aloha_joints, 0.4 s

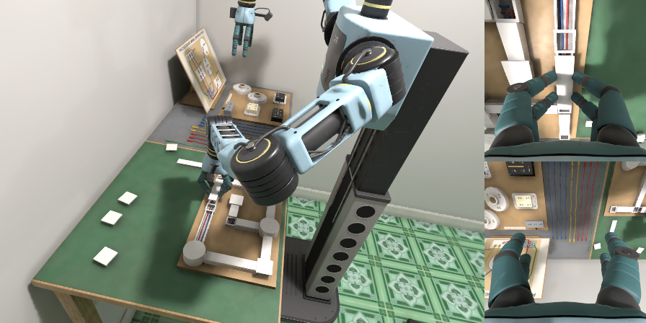R joints -17 128 26 121 -56 75 131, 390 -265 361, 0 0 -100, 0 100 0, 112, tips 19 -66 131, 19 66 131, -19 66 131, -19 -66 131. L joints 56 46 -91 110 -121 75 67, 377 154 48, 0 0 -100, 100 -2 0, 19, tips 19 16 130, 19 -18 131, -19 -18 131, -19 17 130. Torso joints 812. Base. Camera 261 776 658, 6 -79 -62, -98 -15 10
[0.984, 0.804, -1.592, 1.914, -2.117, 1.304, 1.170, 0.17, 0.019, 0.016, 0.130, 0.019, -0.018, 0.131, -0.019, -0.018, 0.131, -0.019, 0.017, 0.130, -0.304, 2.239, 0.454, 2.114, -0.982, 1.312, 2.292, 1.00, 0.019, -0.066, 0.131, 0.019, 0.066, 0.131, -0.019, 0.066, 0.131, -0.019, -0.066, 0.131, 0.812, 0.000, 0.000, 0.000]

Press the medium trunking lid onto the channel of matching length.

[0.960, 0.787, -1.604, 1.875, -2.141, 1.272, 1.163, 0.03, 0.019, -0.001, 0.123, 0.019, 0.012, 0.115, -0.019, 0.012, 0.116, -0.019, -0.011, 0.115, -0.304, 2.240, 0.454, 2.113, -0.982, 1.312, 2.292, 1.00, 0.019, -0.066, 0.131, 0.019, 0.066, 0.131, -0.019, 0.066, 0.131, -0.019, -0.066, 0.131, 0.812, 0.000, 0.000, 0.000]
